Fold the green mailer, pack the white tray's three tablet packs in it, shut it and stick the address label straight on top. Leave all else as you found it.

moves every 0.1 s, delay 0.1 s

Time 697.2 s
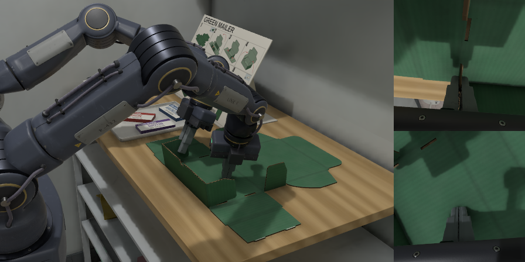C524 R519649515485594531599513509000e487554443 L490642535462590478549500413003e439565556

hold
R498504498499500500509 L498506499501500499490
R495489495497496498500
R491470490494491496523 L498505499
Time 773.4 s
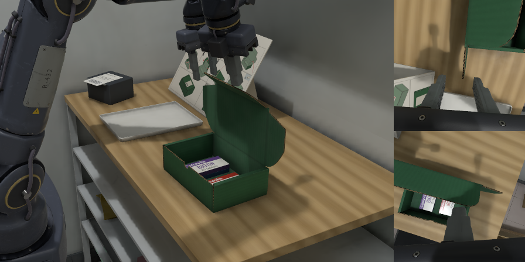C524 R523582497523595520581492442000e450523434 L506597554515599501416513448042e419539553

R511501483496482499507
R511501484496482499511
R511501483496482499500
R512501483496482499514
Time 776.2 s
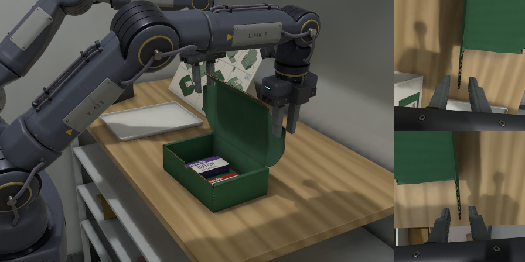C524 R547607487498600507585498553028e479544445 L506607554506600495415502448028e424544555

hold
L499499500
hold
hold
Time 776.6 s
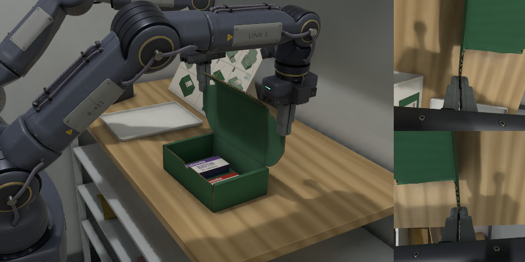C524 R547607487498600507585498553002e479544445 L506607554505600495415502448002e424544555

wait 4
R498499501
hold
hold
R495499499500508499500 L496499497500492500500
R491499497500516499500e490489499 L492500495500484499500
R489499496501519499500 L491500493501481498500
R489500497501519499500 L492500493500482499500
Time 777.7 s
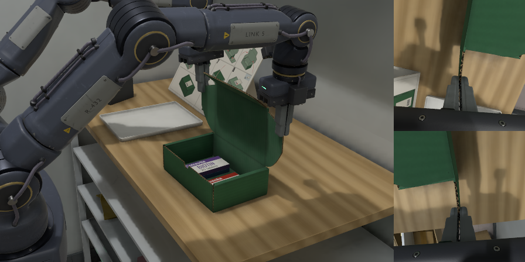C524 R545607486500600508592497539002e475540443 L504607553507600496424503435002e420541554

R489500498501519500500 L493500492500481499500e494494498
R489500498501519500500 L493500492500481499500
R489500499501519500500 L493500491500481499500
R489500500501519500500 L494501491500481499500
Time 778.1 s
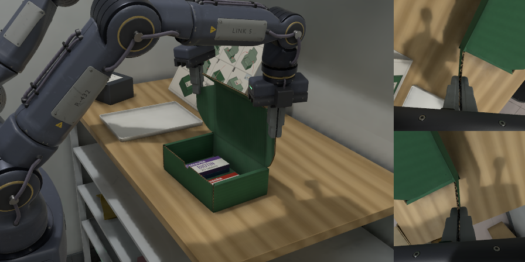C524 R541607485503600509599496511002e471535441 L501607550510600499445504417002e417537552

R489500500501519499500 L494501491500481499500
R488500501501519499500 L495501490500481499500
R489500502501519500500 L496501490500481499500
R489501502502519500500 L496501490500481499500
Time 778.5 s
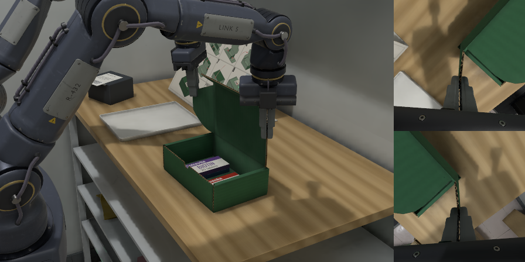C524 R537607484507599510598495483002e466532440 L499607546512599502471505404002e415534549

R488501502503518499500 L495502490500482497500
R487502502504518498500 L495503489501482496500
R486503502504518497500 L495503488501481495500
R487503502504518497500 L495503489501482495500
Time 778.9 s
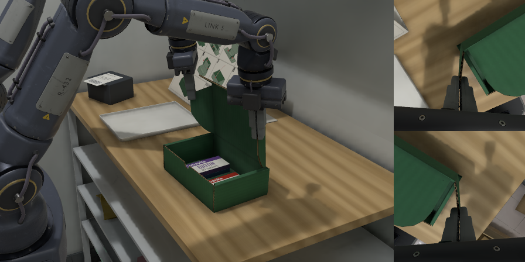C524 R532608485512598512590494456002e460528438 L497608541516598506499507400002e411530545

R487503503505518497500 L496504489500483494500
R488503503505517497500 L497504489500483494500
R488503504506517498500 L497504489500482494500
R489503504506517498500 L498504489499482494500
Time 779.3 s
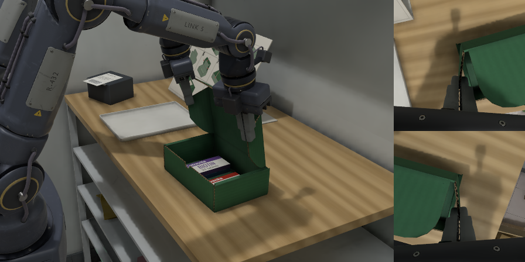C524 R527610486521597515574494433002e454524436 L496610537523597512527506404002e409527539

R489503505506517498500 L498504489499483494500
R489504505506517498500 L498504490499484493500
R489505503508514496500 L497506490501486491500
R489507500508510493500 L495508491503490490500
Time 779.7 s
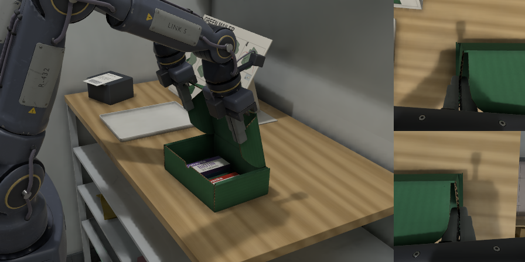C524 R523611488530594518554499416002e448522434 L496611533530594519551501414002e407525533

R489511497509506489500 L492511491505494487500
R489513496509502487500 L490514493508498485500
R489515494509500485500 L490515494510500485500
R490514495508499486500 L490515495509501486500
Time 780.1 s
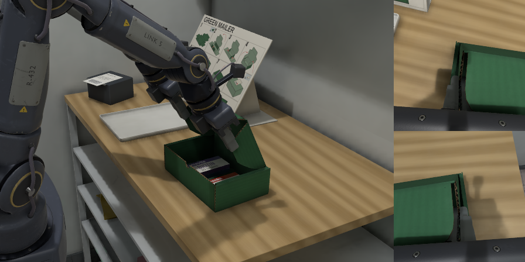C524 R519617486548583528548503412002e442520431 L493617529546583530557497418002e402522521

R493509497505499491500 L493509496506501491500
hold
R499500501
hold
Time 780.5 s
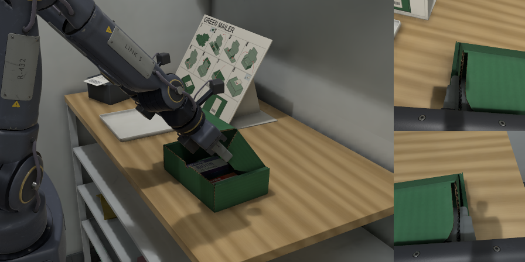C524 R517620485556575534549503413002e439519436 L491620528555576535557497418002e401522513

R498499501499499500510 L499500500
R498499501499499500509
hold
hold
hold
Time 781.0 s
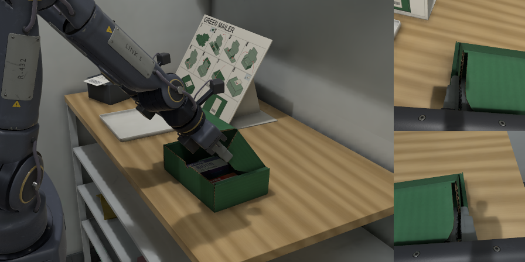C524 R517620485556575534549503413011e439519436 L491620528555576535556497417002e401522513

hold
R498498499
R493489495
R487482491
R490484488497494502500e494501463
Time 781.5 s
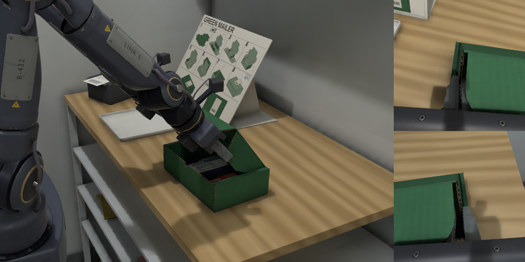C524 R516617484556576534549503413011e435518430 L491620528555576535556497417002e401522513

R497489485494487504500e506505459
R502491483493484505500
R501491485493483505500
R500490486492482504500
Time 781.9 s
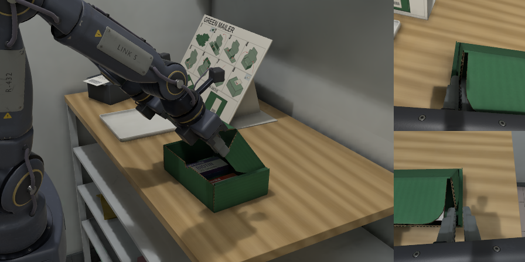C524 R515612477544582537565499424011e437520416 L491620528555576535556497417002e401522513

R499489487493482504500
R499487490493483505500
R500484494492483505508
R499484501492483504500
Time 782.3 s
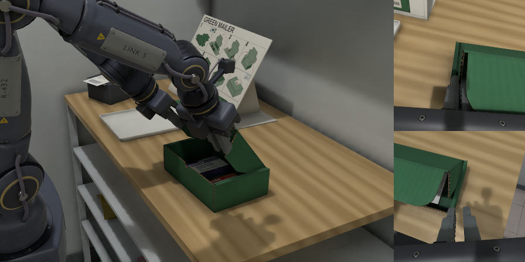C524 R515608472530587538581497441011e437520414 L491620528555576535556497417002e401522513

R499484505492483504518
R499485509493483505500
R499487512493483505520
R498491515492483504500
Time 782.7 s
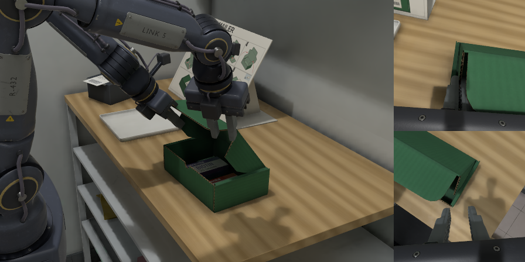C524 R515600475512594533595499468035e443521420 L491620528555576535556497417002e401522513

R499495517492483504510
R499498518493483505500
R499500518493483505510
R500500518493484504500
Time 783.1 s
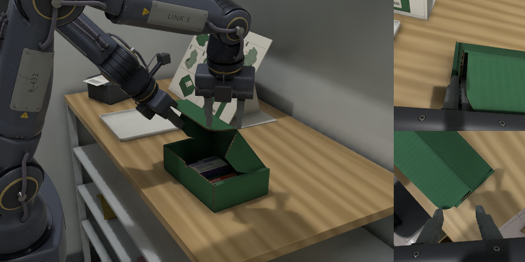C524 R515599481500597524599502490049e449522428 L491620528555576535556497417002e401522513

R500500517493484504510
R499500518492483504500
R499500518492483504511
R499500518493483505500
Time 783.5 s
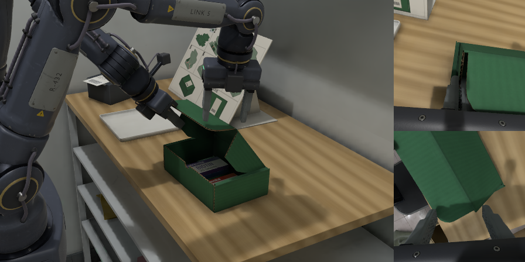C524 R515599490488599509598510518076e460528442 L491620528555576535556497417002e401522513

R500501517493484505504e515515530
R499501518493484504500e513516532
R498502518493483504500
R496507518494486504500
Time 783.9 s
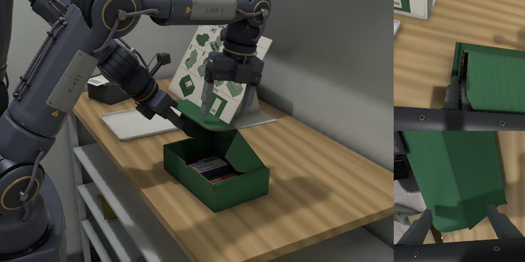C524 R515599497481598496590519538084e464533452 L491620528555576535556497417002e401522513

R493512518495489503500
R492513513
R493511507499498500500
R495507502
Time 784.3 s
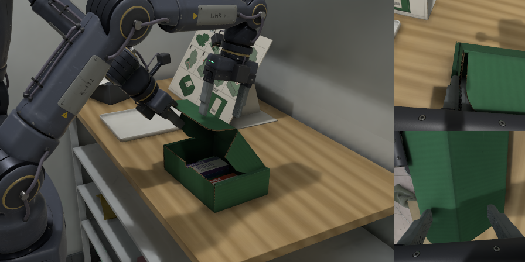C524 R513605504478596486582526551084e467538461 L491620528555576535556497417002e401522513

hold
hold
R499499500 L499500500500500500510
L499500500500500500509
hold
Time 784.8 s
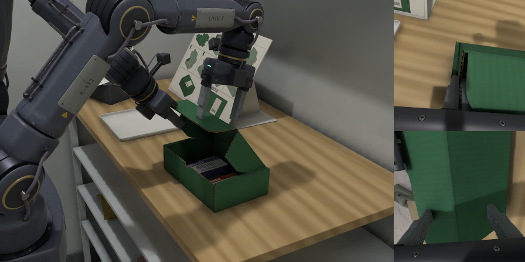C524 R512606505478596486582527551084e467538461 L491620528555576535556497417002e401522513

hold
hold
hold
L499498499
L494489496
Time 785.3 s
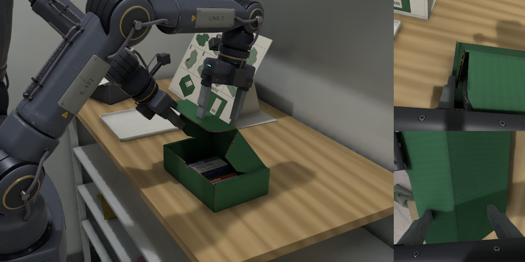C524 R512606505478596486582526551084e467538461 L491620528555576535556498417011e401522513

L487480493500501500500
L487483497500507502500
L489491505501513505500
L491498510502515507500
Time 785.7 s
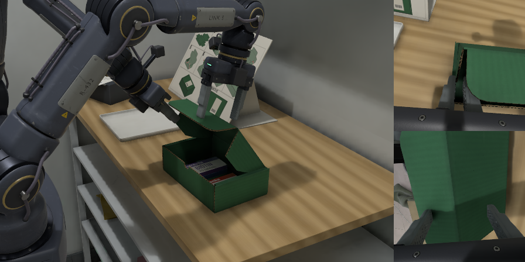C524 R512605504477596485582527551084e467538461 L486614527556577532550499413011e393519521

L491498509502516507500
R499501500501500499500 L491498508502517507500
R498502499502500498497 L491499509502517507500
R496503498502500497500 L491499509502517507500
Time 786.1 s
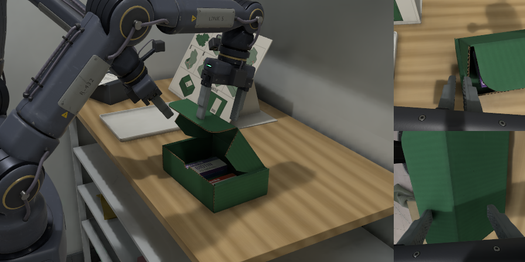C524 R512606505478597486582526551084e467538460 L483614531554582520527506404011e389519534

R496504498 L492500509502517507503
R495505498 L495502509502517507500
R495506497 L498505509502516507507
R495506497 L501507507502516507500
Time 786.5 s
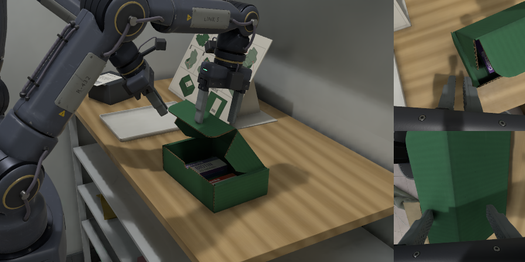C524 R510608504480597488582523552081e465536458 L480615535548587510501511401018e388521543

R495506496 L503508505502517507505
R494507496 L504509505502517507500
R495507497 L505509504502517507505
R495507497 L506508503502517507500
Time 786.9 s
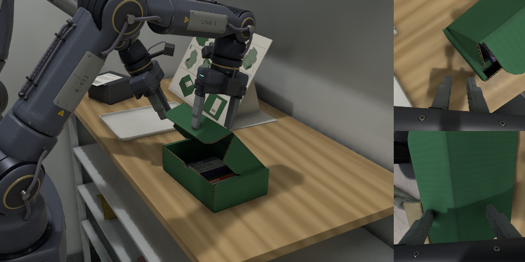C524 R508611502480597487582523552081e465535457 L482618538540592501475512404028e393524549

R495507497 L506508504502517507505
R495507497 L505509504502516507500
R496508497500500499500 L505509503502516507505
R496508498 L506508502502517507500
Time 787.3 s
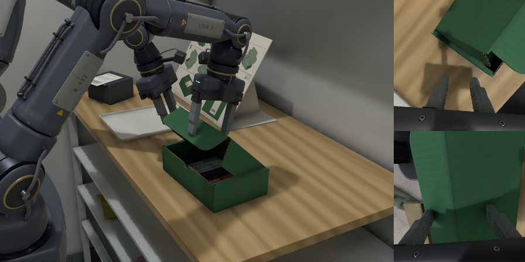C524 R507614501480597488582523552081e464534456 L485622540529596495450510414038e401529554

R496508497 L507508502502517507506
R497506498 L507508500502516507500
L508508497502516506505
L508506495502517506500
